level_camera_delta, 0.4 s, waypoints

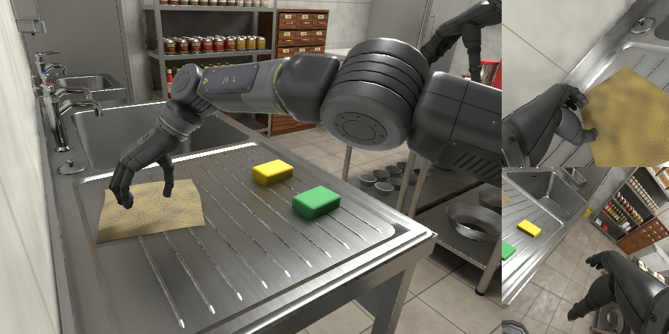R 404 114 689, 0 100 0, -53 0 85, 96, tips 15 -12 123, 21 106 124, 4 106 125, -13 107 122, -28 104 102. L -190 326 540, 1 100 -1, 95 -1 30, 54, tips 15 -12 124, 21 -81 125, 4 -81 125, -12 -82 122, -27 -84 109. Camera 1281, 1 44 90, 100 -2 0

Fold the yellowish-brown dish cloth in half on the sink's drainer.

R501500499500500500500 L509536477501500501501t500500500i500500500m500499500r500500500l500499500
